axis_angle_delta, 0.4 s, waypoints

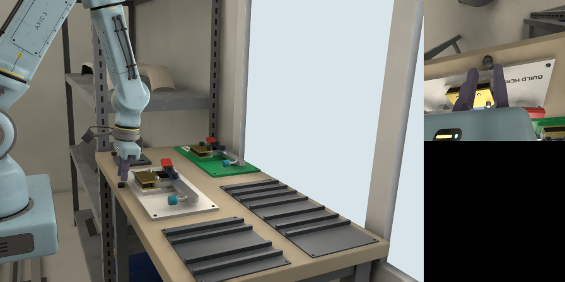R 353 63 30, -14 1 -99, 0 100 1, 26. Base. Camera 160 -897 352, 41 88 -24, 91 -42 3

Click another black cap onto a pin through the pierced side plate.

position: -0.2 -0.1 -2.2
base: 0.0 0.0 0.0
